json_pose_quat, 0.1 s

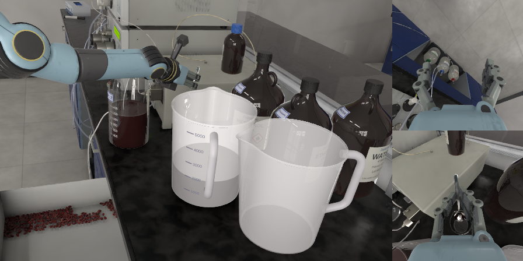R 671 -592 1012, 88 -14 -45, -16 -99 0, 7. L 615 241 984, 0 0 -100, 0 100 0, 104. Camera -345 -1029 1425, 82 33 -46, 42 -91 8
{"right": {"position": [0.671, -0.592, 1.012], "rotation": [0.043, 0.849, -0.069, 0.522], "gripper": 0.007}, "left": {"position": [0.615, 0.241, 0.984], "rotation": [0.001, 0.000, -1.000, 0.000], "gripper": 0.104}}

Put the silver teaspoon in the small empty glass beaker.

{"right": {"position": [0.667, -0.593, 0.993], "gripper": 0.000}}
